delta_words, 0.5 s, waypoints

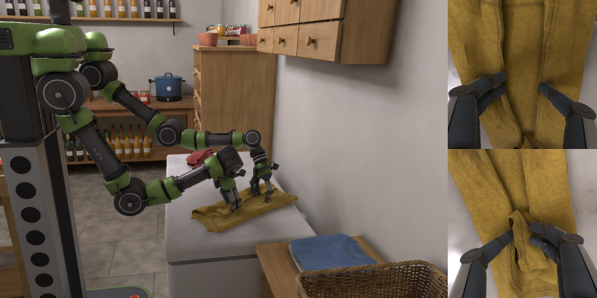R 36 602 1099, 21 97 11, 51 -1 -86, 22, tips 0 -20 146, 12 19 147, -12 18 147. L 163 613 1197, 2 100 3, 50 1 -87, 50, tips 0 34 145, 12 -33 146, -12 -33 147. Base. Camera 1484, 0 32 95, 100 -1 0

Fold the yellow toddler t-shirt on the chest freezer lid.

R right 3 near 5 close 18t500509500i500491500m500489500 L right 0 open 1t500500501i500500500m500500500 B500500500
